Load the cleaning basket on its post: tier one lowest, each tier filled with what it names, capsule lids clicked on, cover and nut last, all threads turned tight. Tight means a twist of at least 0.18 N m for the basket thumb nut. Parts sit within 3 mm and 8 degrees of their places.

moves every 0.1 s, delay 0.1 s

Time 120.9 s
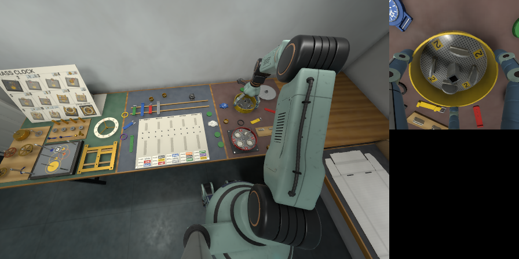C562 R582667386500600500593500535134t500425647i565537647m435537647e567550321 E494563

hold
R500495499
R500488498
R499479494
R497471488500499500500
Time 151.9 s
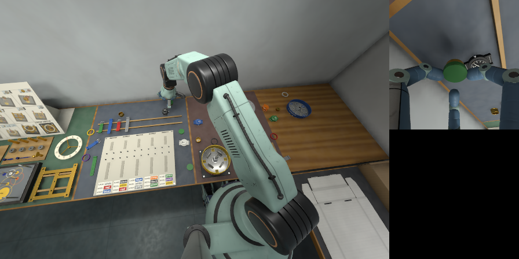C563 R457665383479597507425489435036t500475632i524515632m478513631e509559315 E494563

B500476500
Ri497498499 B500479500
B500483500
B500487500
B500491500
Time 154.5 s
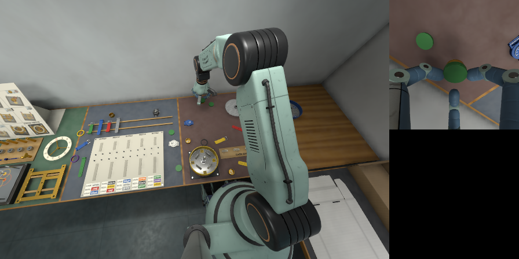C562 R512659383500600501405500469036t500475632i523516632m478513631e532544316 E494563

R554498500499514499500
R555499500500514499500
R554498500500514500500
R555498500500515500500
R555499500500515499500
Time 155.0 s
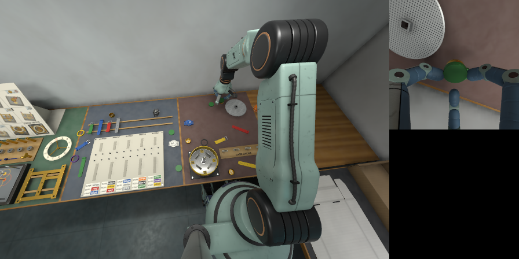C562 R542658383499600500400499495036t500475632i523516632m478513631e547540316 E494563

R554500500500515499500
R554501501500514499500
R555501500500514500500
R555502500500514500500
R555502500500514499500
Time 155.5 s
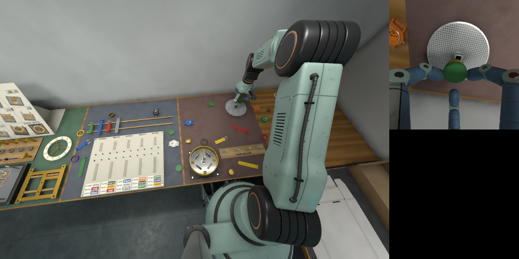C562 R572658383499600500403499523036t500475632i523516632m478513631e561541316 E494563

R555502500500514499500
R555501500500514500500
R554502500500514500500
R555502500500513499500
R554502500500512499500i498496499
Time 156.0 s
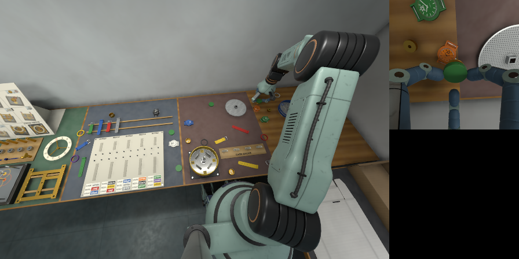C562 R601659383499600500412499548036t500475632i523516632m478513631e576547317 E494563

R554502500500511500500
R555503500500511500500
R554504500500511499500
R554505500500510499500
R553507500501509499500
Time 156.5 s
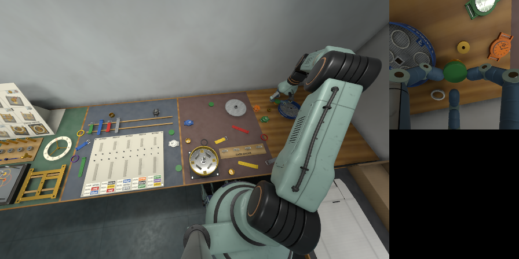C562 R631661383500600500424500566036t500475632i524515633m478513631e592559317 E494563

R550509499501508500500
R541509500
R529508501500501499500
R515504500
R504501500
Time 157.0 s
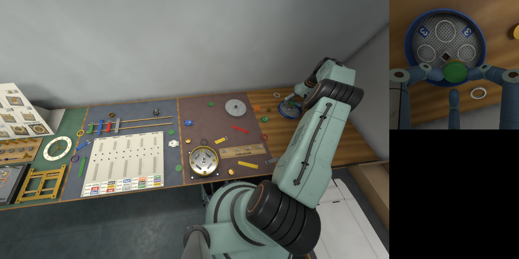C562 R655665383500600500432500573036t500475632i524515633m478513631e605580316 E494563

hold
hold
hold
R502500503501500500500
R503500505
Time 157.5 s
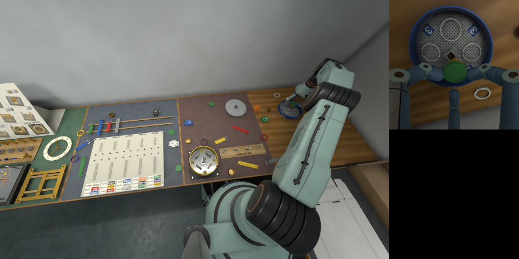C562 R656665383500600500432500573036t500475632i524515633m478513631e605581316 E494563

R504501506501500500500
R504502506501500500500
R505503506502500500500
R504504506
R502504504
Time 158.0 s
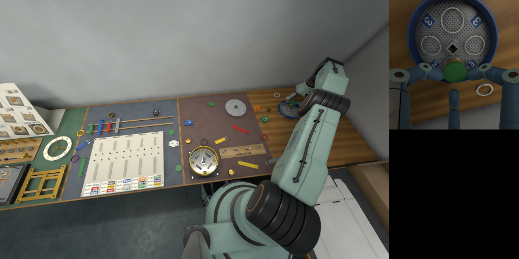C562 R658666387500600502432498573036t500475632i524515633m478513631e607590316 E494563

R501504502
R501502501501500500500
Re501505500
hold
hold
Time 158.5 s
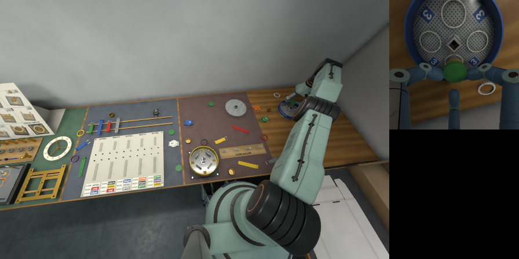C562 R659667388500600504432497573036t500475632i524515633m478513631e608598316 E494563

hold
hold
hold
hold
R500500499e501494502
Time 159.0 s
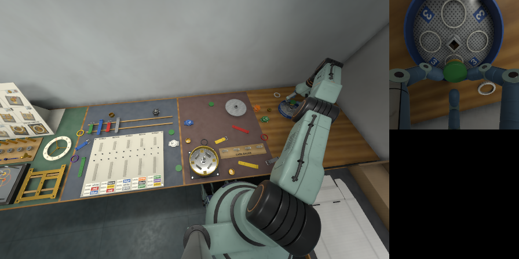C562 R659667388500600504432497573036t500475632i524515633m478513631e608598316 E494563

R499500498e499478502 B501499500
R497500496e498468502 B504498500
R497500494e497467501 B506496500
R496500493 B507495500
R496499493 B507495500
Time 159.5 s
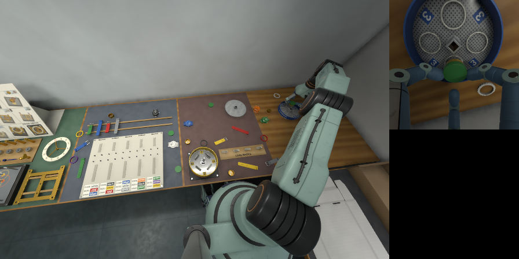C562 R658667386500600504432497573036t500475632i524515633m478513631e607587315 E494563

R496500493 B507496500
R497499494 B505497500
B503498500
hold
hold
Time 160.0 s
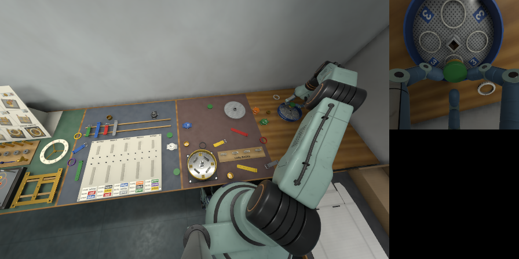C562 R656667383500600504432497573036t500475632i524515633m478513631e606578315 E494563

hold
hold
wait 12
R501504503i498498499
R502509505499500500500t500501500i499499500
R502511504t500499500i501500500m499501500
